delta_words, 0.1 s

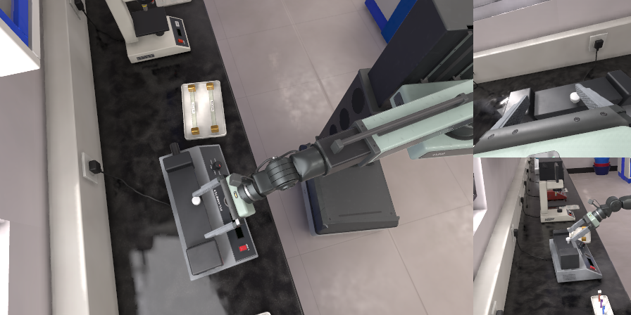R -91 793 143, -78 55 -28, -33 0 94, 110. Camera 1855, 0 93 37, 100 0 0

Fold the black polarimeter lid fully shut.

R up 11 tipaway 0
